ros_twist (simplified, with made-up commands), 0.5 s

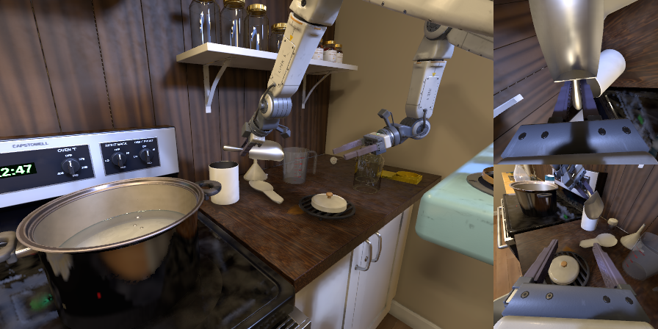R 691 -173 187, 53 78 -32, 83 -56 0, 70. L 922 57 194, 77 -15 -62, -52 41 -75, 16. Camera 307 516 355, 76 -59 -27, -61 -79 -1

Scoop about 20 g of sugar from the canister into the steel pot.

right_twist: {linear: {x: 0.000, y: 0.000, z: 0.000}, angular: {x: 0.00, y: 0.00, z: 0.00}}
right_gripper: {position: 0.070}
left_twist: {linear: {x: 0.065, y: 0.023, z: 0.072}, angular: {x: 0.49, y: -0.48, z: -0.27}}
left_gripper: {position: 0.000}
